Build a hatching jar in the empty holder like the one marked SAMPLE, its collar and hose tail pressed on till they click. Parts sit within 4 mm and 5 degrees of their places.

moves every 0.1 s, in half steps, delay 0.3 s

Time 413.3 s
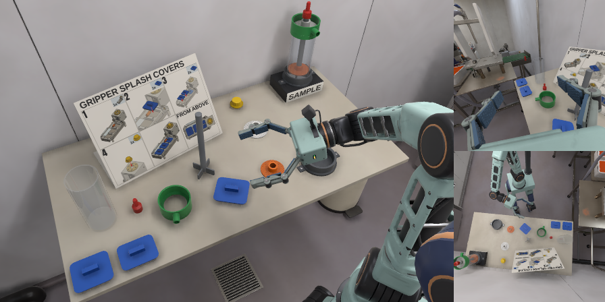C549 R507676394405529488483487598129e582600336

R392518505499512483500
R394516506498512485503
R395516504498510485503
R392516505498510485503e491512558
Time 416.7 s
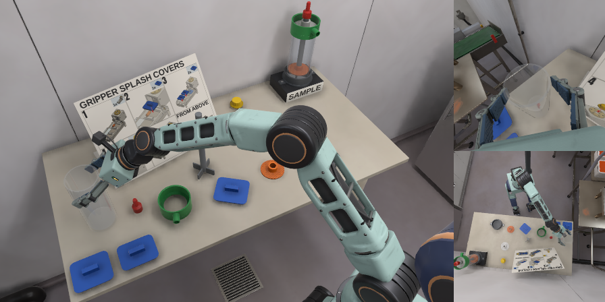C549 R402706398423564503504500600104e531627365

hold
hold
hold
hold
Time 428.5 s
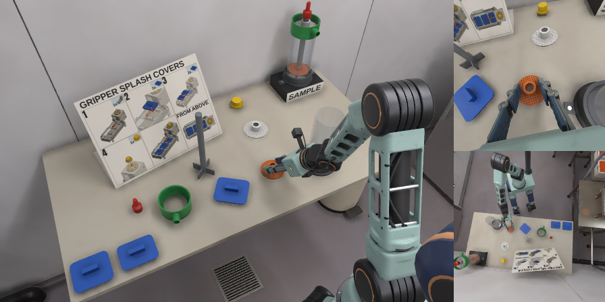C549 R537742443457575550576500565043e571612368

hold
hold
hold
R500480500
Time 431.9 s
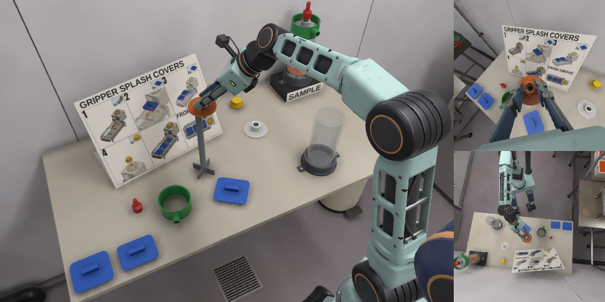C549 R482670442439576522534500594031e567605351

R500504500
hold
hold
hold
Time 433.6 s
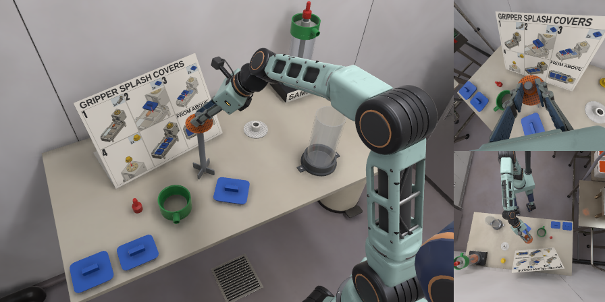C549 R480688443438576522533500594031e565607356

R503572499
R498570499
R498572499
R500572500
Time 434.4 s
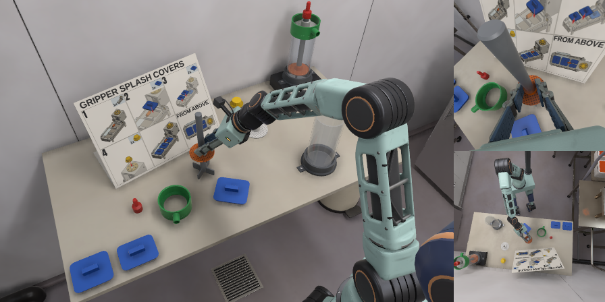C549 R479720443438576522534500594031e565615371

R500530500
R500518500
R500512500
hold
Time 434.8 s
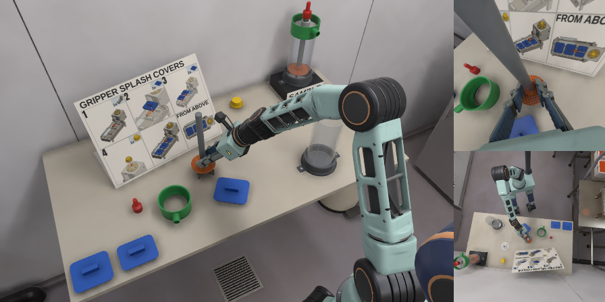C549 R480733443438576522534500594031e566620380

hold
hold
R500502500500500500523
hold
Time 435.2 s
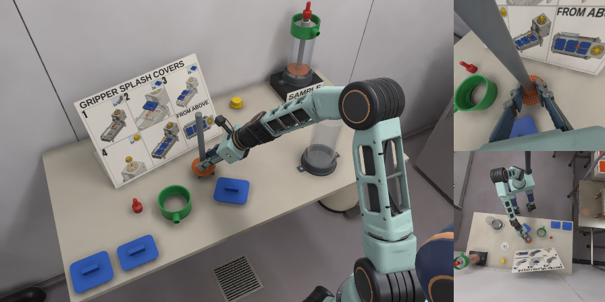C549 R480736443438575522534500594031e567622382

hold
hold
hold
hold
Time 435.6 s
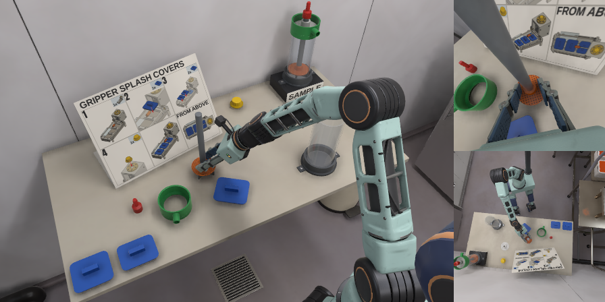C549 R480736443438575522534500594050e567622382

R500482500
R500462500
R498436499502502504500
R498418499503504507500
R500404500502506508500
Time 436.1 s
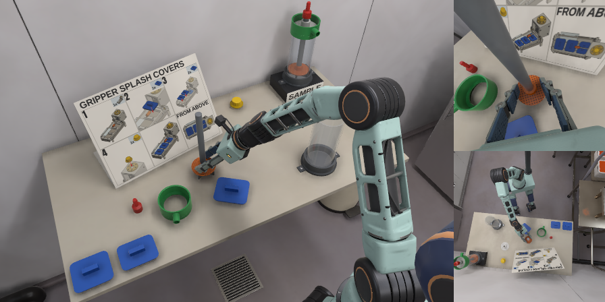C549 R480735443438575522534500594054e567621381

R500398500502506508500
R500398500504506509500
R499400502505506508500
R497414501503504507500
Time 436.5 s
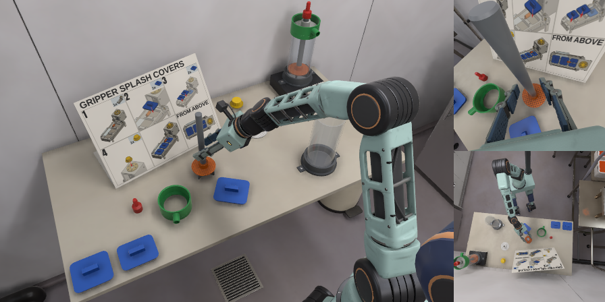C549 R480717443436572525536500593054e568613370

R497428501501504505500
R499448502501502505500
R500470500
R499486502502500501500
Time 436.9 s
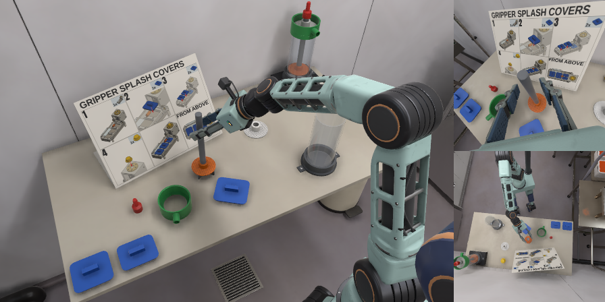C549 R479696442433568530540499592054e569607357

hold
hold
hold
hold
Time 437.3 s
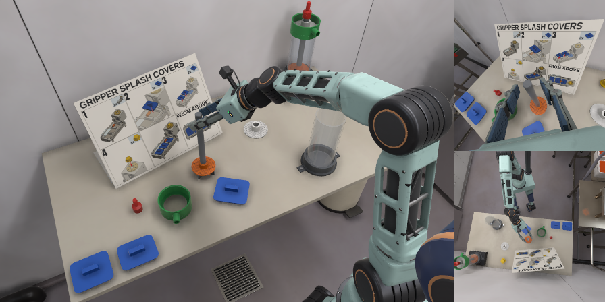C549 R479688443432566531541499591054e570605353

R500500500500500500460
R500500500500500500460
R500500500500500500460
R500500500500500500467
hold
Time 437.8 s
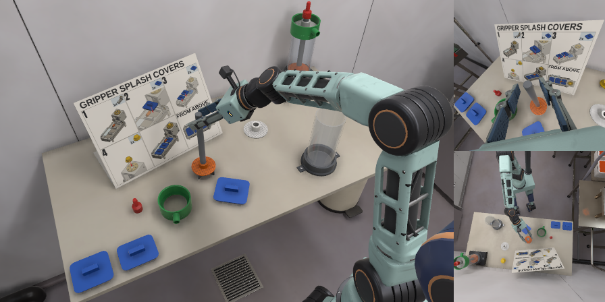C549 R479688443432566532541499591046e570605353

hold
hold
hold
hold
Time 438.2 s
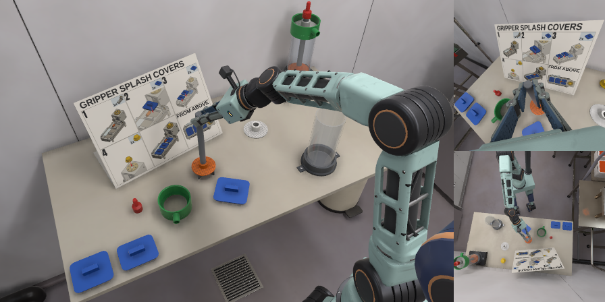C549 R479688443432566532541499591019e570605353

hold
R500482500
R503460499500502500500
R516434500500504500500
R531422503500506500500
R542426504500506500500
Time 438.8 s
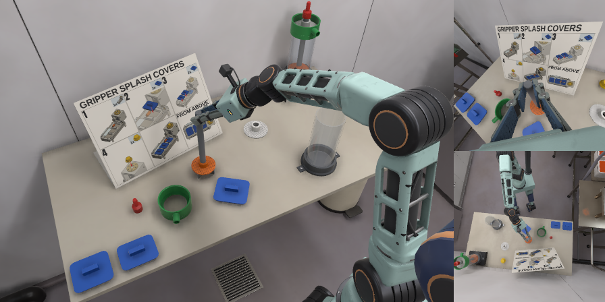C549 R479685443432566531541500591019e570605353

R546442505
R539462505501504503500
R527478505
R511490502
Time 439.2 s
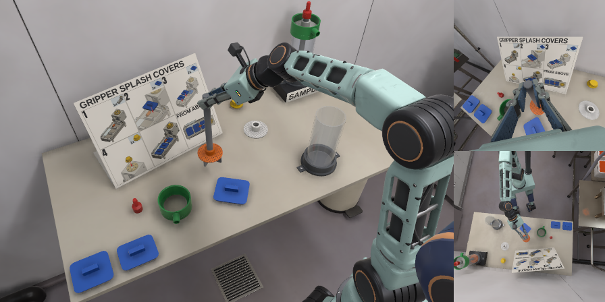C549 R487670443433566534545499589019e572602344

R502496501
hold
hold
R516492500
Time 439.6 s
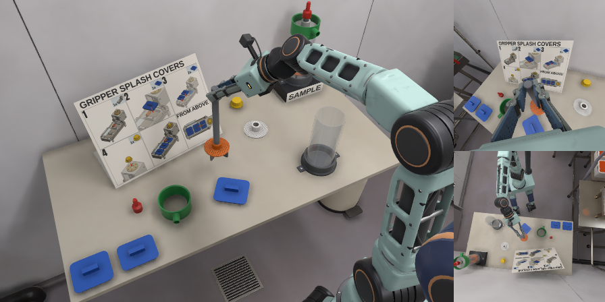C549 R492665444433565535546500589019e574601341

R536482503500502500500
R560466506500504500500
R574454505501506498500
R583444506501508498500
R582434508500508500500
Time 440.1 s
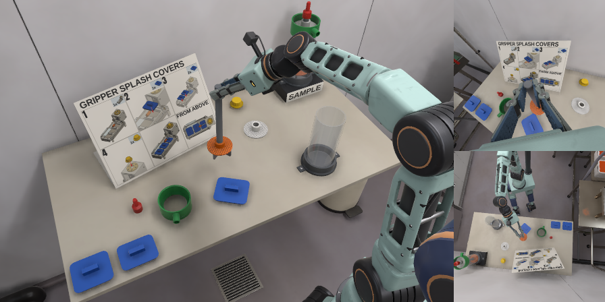C549 R495663444433565536547500588019e575601339

R577426507498508499500
R571424506498508499500
R573422507500510500500
R575424508502510501500
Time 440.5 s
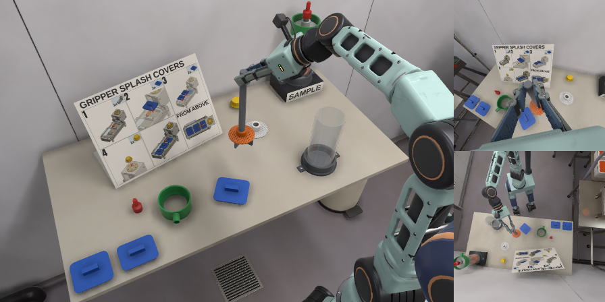C549 R513651445435565540552499586019e578600332

R582432508502510501500
R588448509500510500500
R597464510500508500500
R603480511500508500500
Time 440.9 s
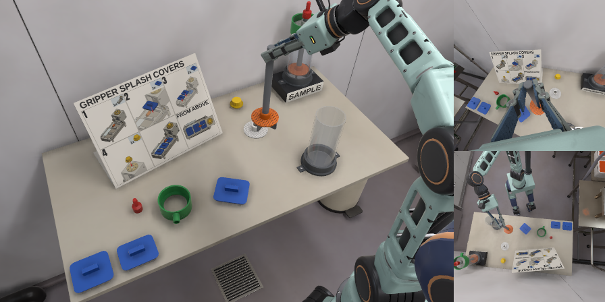C549 R529634447439566544558499582019e580600329

R606492510500508500500
R604502509501508498500
R595510509501508498500
R580514506500506500500
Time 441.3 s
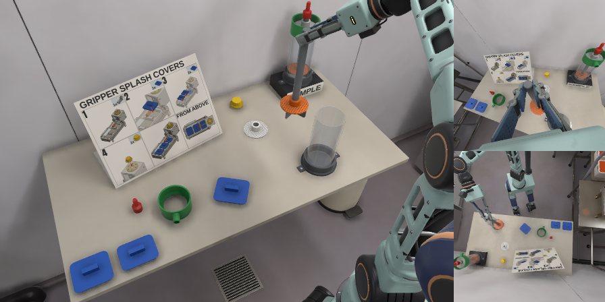C549 R551626448442566548563499578019e581600330

R558516505500504500500
R536516503
R515516502
R503512499
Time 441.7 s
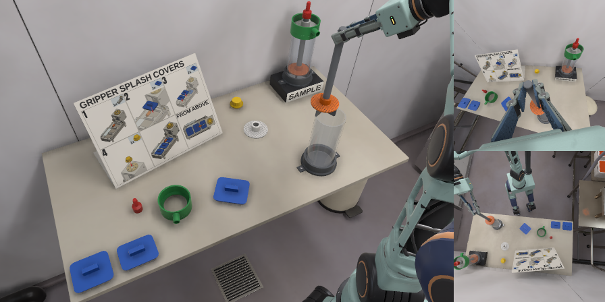C549 R571627450445566551567499574019e583600333

R498506499500502500500
R498502499
hold
hold
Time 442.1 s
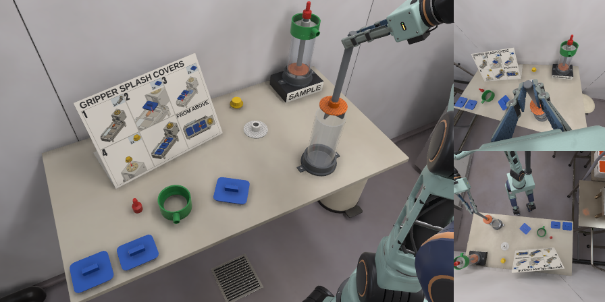C549 R576631451445566552568499574019e583600334

hold
R500506500
R503514499
R501516498
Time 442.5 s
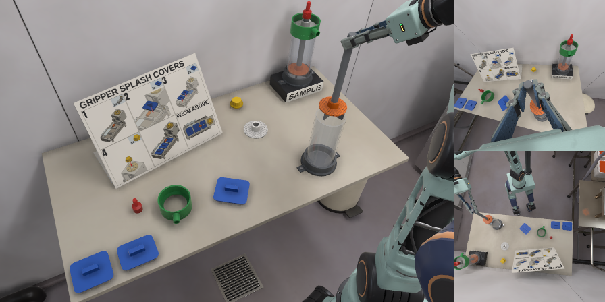C549 R576631450445566552568499573019e583600333

R500512500
R500516500498500499500
R500520500
R500522500
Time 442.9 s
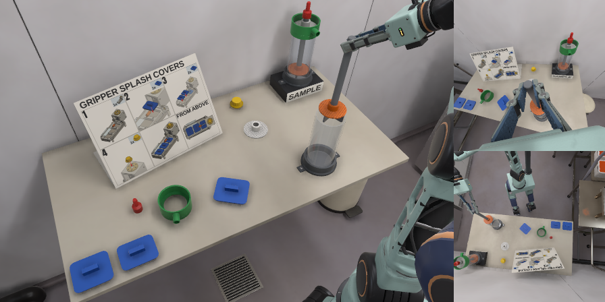C549 R576634450445565552568499573019e583600333

R500520500
R500516500
R500514500
R500514500
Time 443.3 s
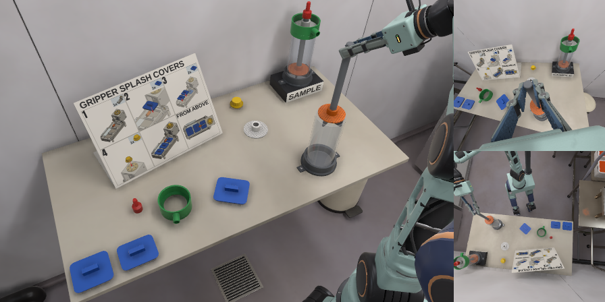C549 R576638450445566552568499573019e583600333

R500520500
R501532498
R501546498
R500560500
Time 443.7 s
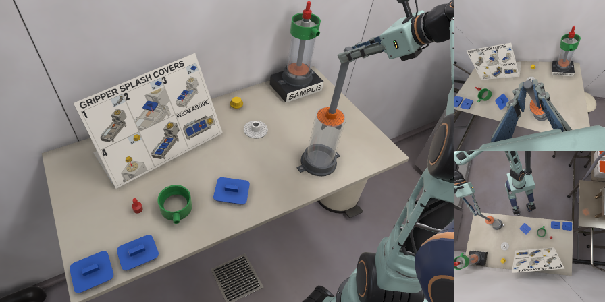C549 R576642451445566552568499573019e583600332

R500570500
R500574500
R501574498
R501574498
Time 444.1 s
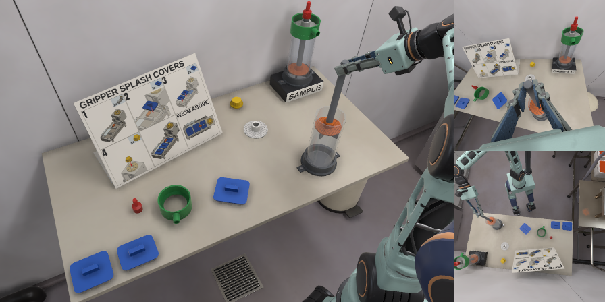C549 R576653451445566552568499573019e583600332

R500572500
R500568500
R501564498
R501548498
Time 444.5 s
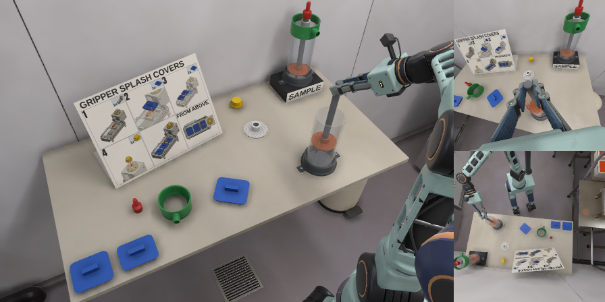C549 R576670451445566552568499573019e584600335

R500532500
R500520500
R500512500
hold
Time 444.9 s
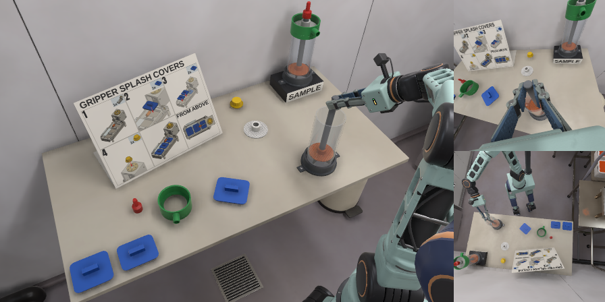C549 R576682451445566552568499573019e584601339

hold
hold
R500502500500500500523
hold
hold
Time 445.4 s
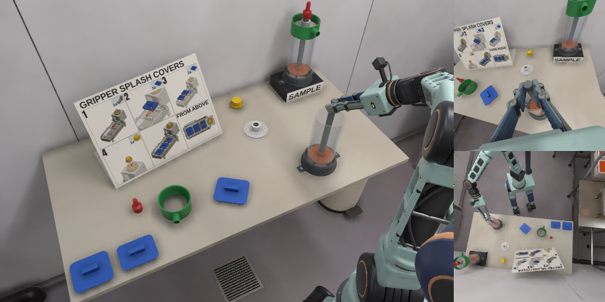C549 R576684451446566552568499573019e584601341

hold
hold
hold
hold
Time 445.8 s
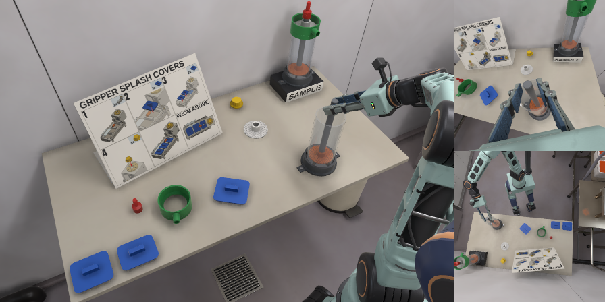C549 R576684451446566552568499573042e584601341

hold
R511488490
R517474480500498500512
R504460463498488496500
R480454448494476491535
R460454438490470489500
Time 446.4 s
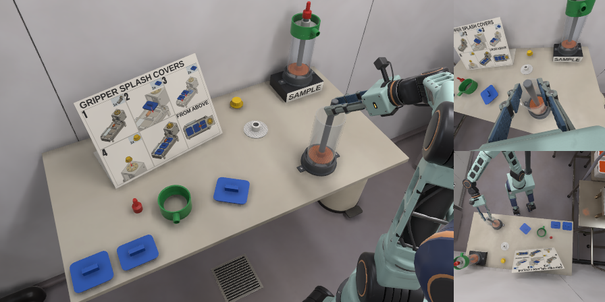C549 R578683449445566552568499573042e584601340

R444460434491466488540
R429480436491468488532
R417502440491470488540
R411526451493474489531
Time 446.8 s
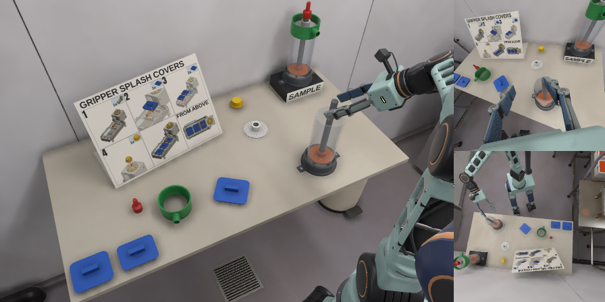C549 R573673438442572539554499584081e583600332

R412542461495480490518
R415550467495486490500
R417554471496490491500
R418556474497496493500
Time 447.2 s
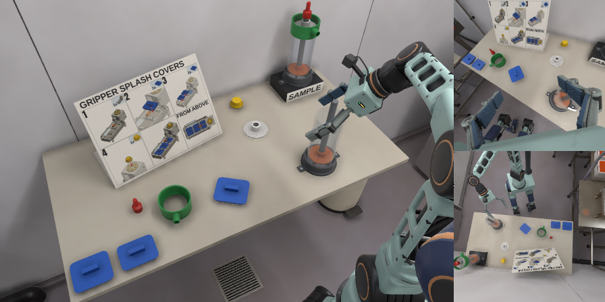C549 R554675426443579523536499593134e582600326

R417558475499502495500
R418558474499508497500
R418556474500512500500
R418556474502516501500
